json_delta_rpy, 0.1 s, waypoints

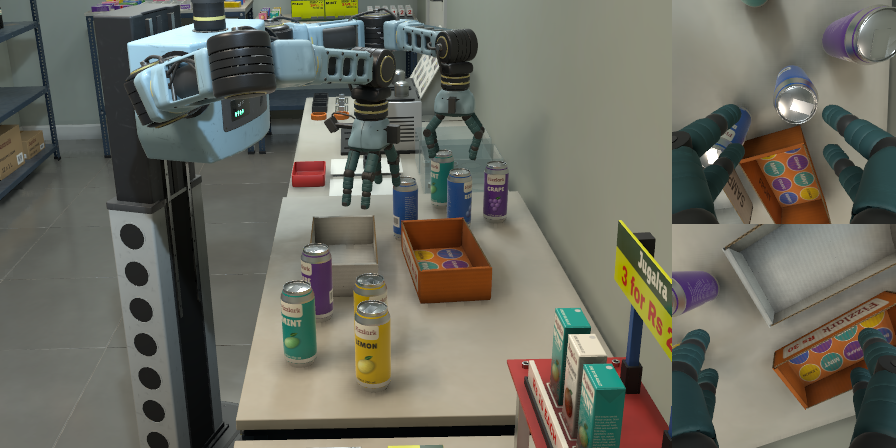R 403 -87 200, 0 0 -100, 14 99 0, 112, tips 19 -66 131, 19 66 131, -19 66 131, -19 -66 131. L 478 249 182, 0 -1 -100, 100 8 0, 63, tips 19 37 131, 19 -41 131, -19 -42 132, -19 43 131. Base. Camera 849 -1466 699, -33 87 -36, 94 34 -3

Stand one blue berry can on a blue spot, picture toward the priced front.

{"right": {"position": {"x": -0.5, "y": 0.8, "z": -0.3}, "rotation": {"roll": 0.2, "pitch": 0.1, "yaw": 0.0}, "thumb": {"thumb_x": -0.1, "thumb_y": 0.7, "thumb_z": -0.1}, "index": {"index_x": 0.0, "index_y": -0.1, "index_z": 0.1}, "middle": {"middle_x": 0.0, "middle_y": -0.1, "middle_z": 0.1}, "ring": {"ring_x": 0.0, "ring_y": 0.1, "ring_z": 0.1}}, "left": {"position": {"x": 9.5, "y": 10.2, "z": -5.2}, "rotation": {"roll": 0.2, "pitch": -0.4, "yaw": -18.9}, "grip": 0.46, "thumb": {"thumb_x": 0.0, "thumb_y": -4.4, "thumb_z": 0.0}, "index": {"index_x": 0.0, "index_y": 7.6, "index_z": 0.0}, "middle": {"middle_x": 0.0, "middle_y": 7.9, "middle_z": 0.0}, "ring": {"ring_x": 0.0, "ring_y": -7.9, "ring_z": 0.0}}, "base": {"forward": 0.2, "left": -0.3, "turn_left": 0.0}}
